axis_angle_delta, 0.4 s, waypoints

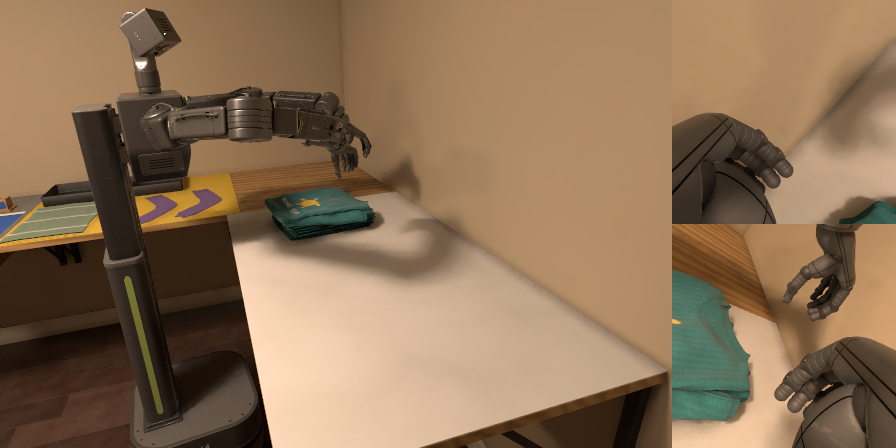R 559 -216 259, 12 13 -98, 69 70 18, 44, tips 13 11 104, 18 68 105, 3 67 105, -10 68 102, -23 70 92. L 689 -52 264, 0 1 -100, -97 24 0, 43, tips 13 -11 105, 17 -67 105, 3 -68 105, -10 -68 102, -23 -70 92. Base. Camera 48 -1414 601, 35 86 -37, 92 -39 -5

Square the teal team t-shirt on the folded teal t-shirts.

right position: 0.0 0.0 -10.1; thumb: 0.0 0.0 0.0; index: 0.0 0.0 0.0; middle: 0.0 -0.1 0.0; ring: 0.0 0.0 0.0
left position: 0.0 0.0 -10.1; gripper: 4.4; thumb: 0.0 0.0 0.0; index: 0.0 0.0 0.0; middle: 0.0 0.0 0.0; ring: 0.0 0.0 0.0; little: 0.0 0.0 0.0
